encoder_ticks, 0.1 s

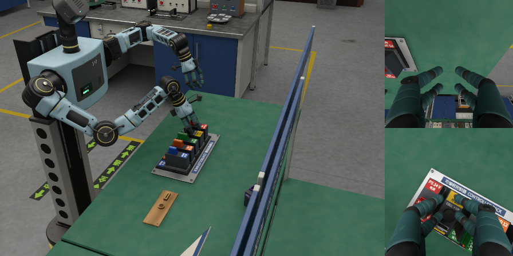R joints 48 -9 -43 81 20 -97 110, 542 89 107, 38 22 -90, 51 -86 0, 19, tips 19 -17 131, 19 17 131, -19 18 132, -19 -18 131. L joints 103 90 -98 125 -102 76 130, 454 362 161, 41 2 -91, -5 100 0, 21, tips 19 19 131, 19 -19 131, -19 -19 131, -19 19 131. Torso joints 647. Base. Camera 1017 -1133 939, -31 78 -54, 93 36 -1
2594,1941,1559,2974,2273,949,3295,19,19,-17,131,19,17,131,-19,18,132,-19,-18,131,3223,3068,937,3476,887,2912,3530,21,19,19,131,19,-19,131,-19,-19,131,-19,19,131,647,0,0,2048

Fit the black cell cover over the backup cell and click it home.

2593,1941,1558,2973,2273,950,3295,19,19,-17,131,19,17,131,-19,2,126,-19,-1,125,3223,3068,937,3476,887,2912,3530,21,19,18,131,19,-19,131,-19,-19,131,-19,19,132,647,0,0,2048
